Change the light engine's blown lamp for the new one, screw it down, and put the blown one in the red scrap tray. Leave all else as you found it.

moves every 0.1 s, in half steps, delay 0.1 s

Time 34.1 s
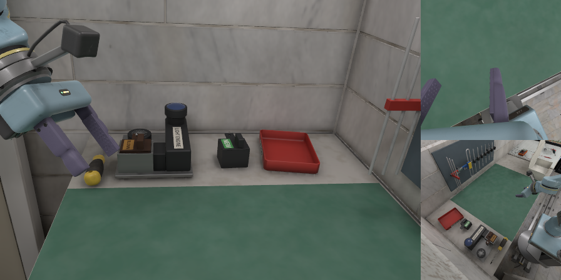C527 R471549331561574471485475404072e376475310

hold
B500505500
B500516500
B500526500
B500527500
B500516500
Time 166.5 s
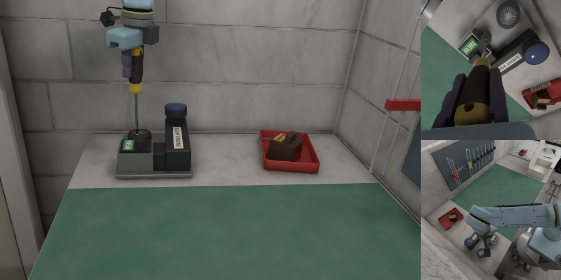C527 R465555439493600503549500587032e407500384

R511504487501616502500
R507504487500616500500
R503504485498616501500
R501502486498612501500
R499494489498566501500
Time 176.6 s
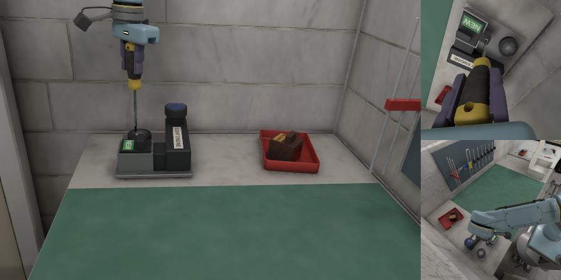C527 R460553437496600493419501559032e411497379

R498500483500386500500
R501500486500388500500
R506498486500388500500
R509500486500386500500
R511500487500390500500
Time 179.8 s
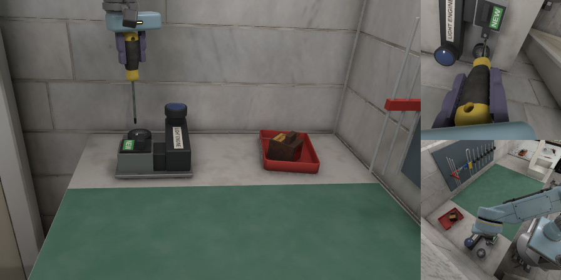C527 R460548433501600495415499448032e413492369

R497508506511570521500
R495510503511572521500
R492510502510570519500e493492490
R488510499510570519500e485488488
R487512500511570521500
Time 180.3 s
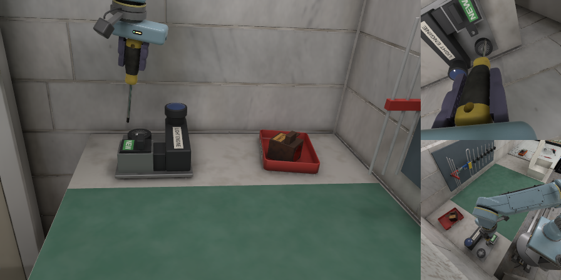C527 R459550434483598510402482511032e415492368

R486512499511572521500
R483512498510572519500
R478512498510570519500
R477512499509570522500
R474512498509572522500
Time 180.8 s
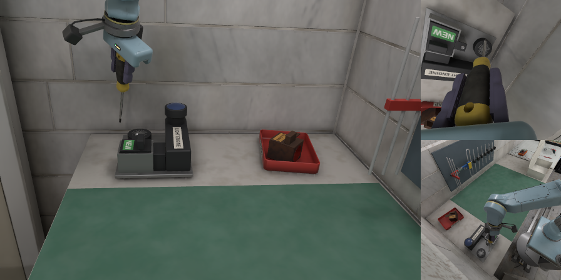C527 R454553434479592533435462565032e409487362

R472514499509572522500
R475516500510572527500
R481520503510572531500
R489524501509570538500
R495526498508566545500e496500505
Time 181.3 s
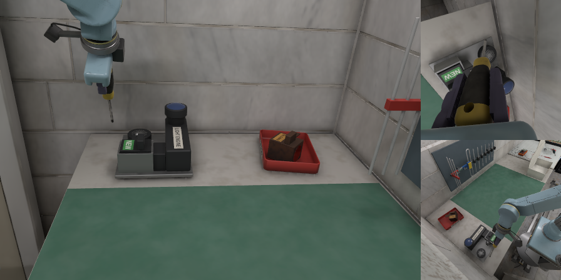C527 R448558434487584553501447585032e401482355

R503532494509560552500
R507538492510556553500
R510542488511556555500
R505542488513554554500
R500544487513552554500
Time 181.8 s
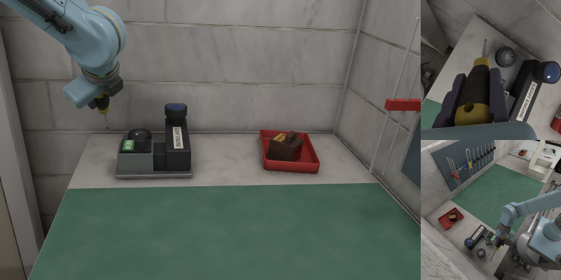C527 R449567433484572567569460560032e404484358

R495546487511552555500
R493546488510548549500
R492542489509538538500
R495534494505522522500
R498526496
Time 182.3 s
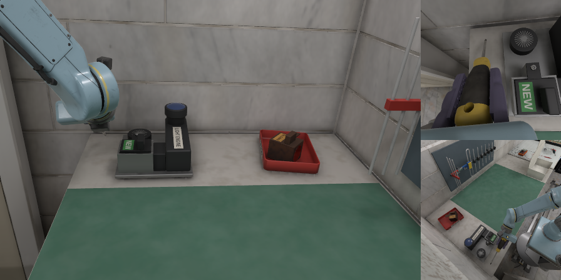C527 R448580429487558580598497518032e409487362

R503526492e509512518
R505530484
R502536478
R503546476
R502546478
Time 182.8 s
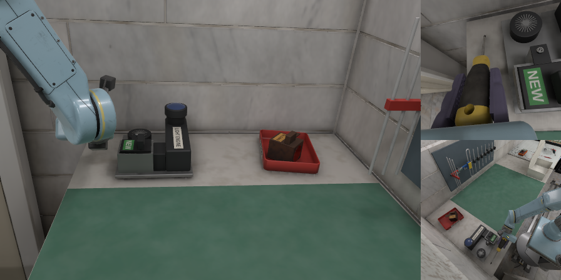C527 R448588426488557581599500515032e414491366

R503546480
R503542485
R502536490
R499526494
R500518496
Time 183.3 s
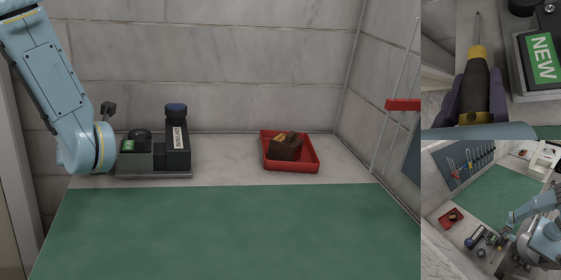C527 R449599421488557582599500515032e421496371

hold
R500506500
hold
hold
R500508500
R499514498
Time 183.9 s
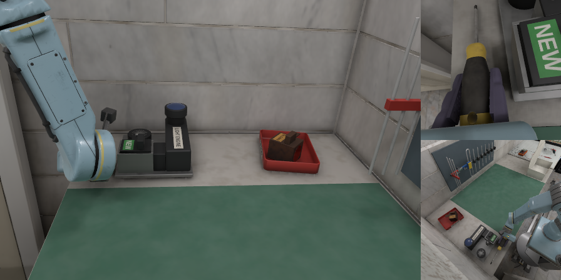C527 R449601421488556582599500515032e423498372

R499518498
R500516500
R500512500
hold
R500504500
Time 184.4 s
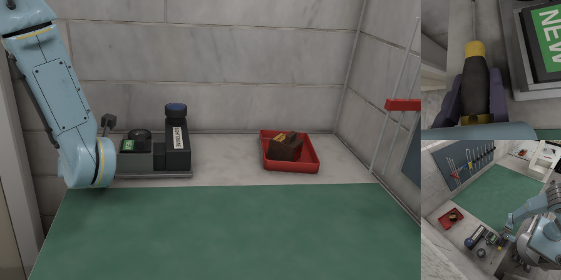C527 R449604421488556582599500515032e425500374

hold
hold
hold
R500502500497500499517
hold
hold
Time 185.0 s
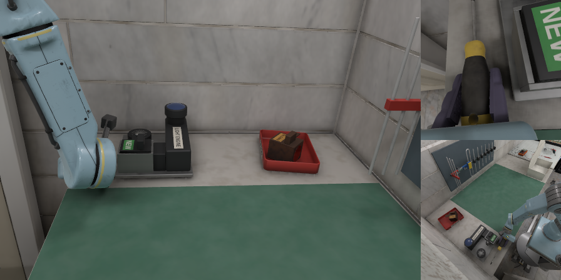C527 R449605420488556582599500515032e425500374

hold
R500500500
hold
R503496501
R505488502
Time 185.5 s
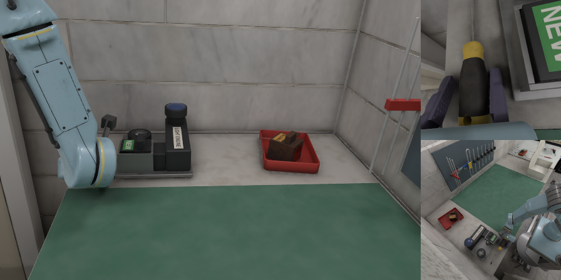C527 R449605420488557581599500515049e425500374

R507470501
R504450500
R500432500
R498420501
R505412502
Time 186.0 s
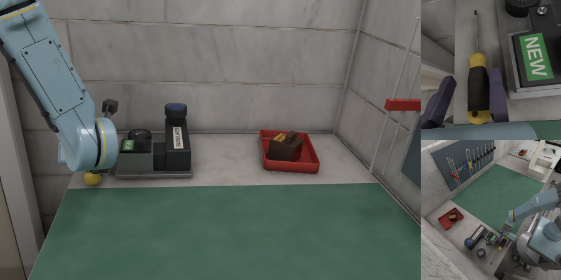C527 R450595421488557581599500515049e419494368

R516412501
R524418503
R527430504
R525448505
R517466502
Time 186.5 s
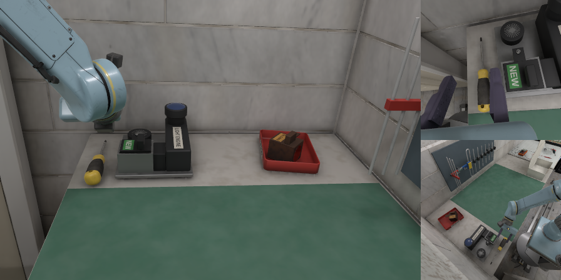C527 R454572421488558581599500515049e409485355

R510482502
hold
hold
hold
hold
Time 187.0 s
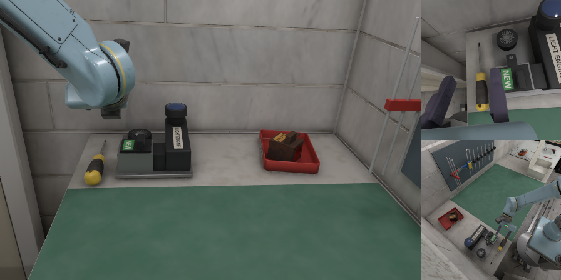C527 R457567422488558581599500515049e409484353

hold
R500500500
hold
hold
hold
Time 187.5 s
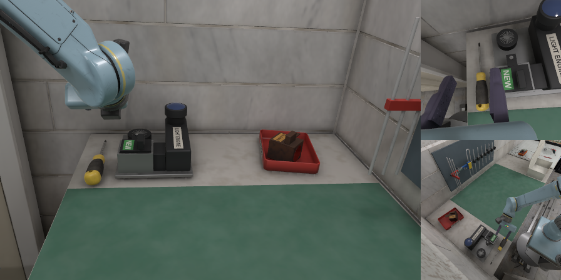C527 R457567422488558581599500515049e409484353

hold
hold
hold
hold
hold
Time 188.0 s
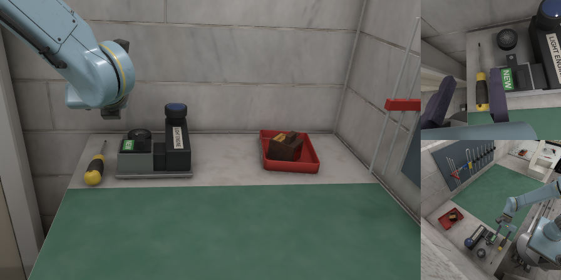C527 R457567422488557581599500515049e409484353

done
